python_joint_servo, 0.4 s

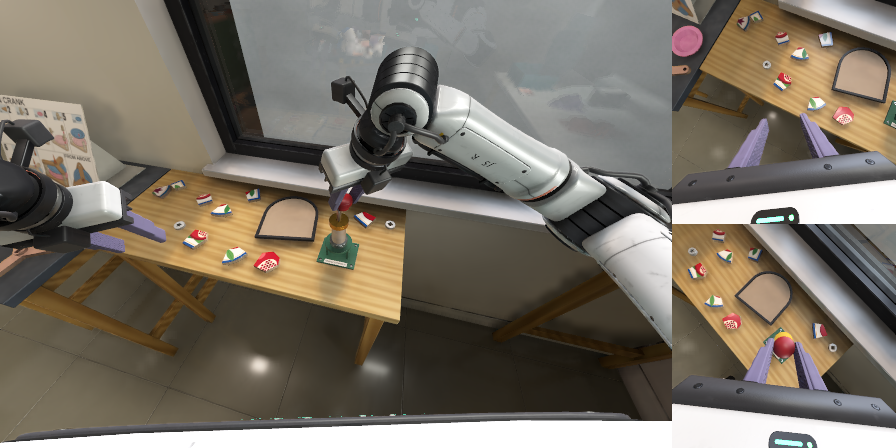R joints 75 22 -62 110 -118 100 50, 491 -27 1009, 39 19 -90, 44 -90 0, 37. L joints 96 83 -87 134 -107 87 69, 410 362 991, 40 14 -91, 32 -95 0, 58. Torso joints 361. Base. Camera 148 -2 1327, 66 -2 -75, -2 -100 0
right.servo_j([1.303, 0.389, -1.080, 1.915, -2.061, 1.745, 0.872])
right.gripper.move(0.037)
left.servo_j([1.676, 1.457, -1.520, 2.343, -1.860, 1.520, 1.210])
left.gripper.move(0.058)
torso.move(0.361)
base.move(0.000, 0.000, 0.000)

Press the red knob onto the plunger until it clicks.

right.servo_j([1.282, 0.366, -1.114, 1.842, -2.109, 1.686, 0.832])
right.gripper.move(0.027)
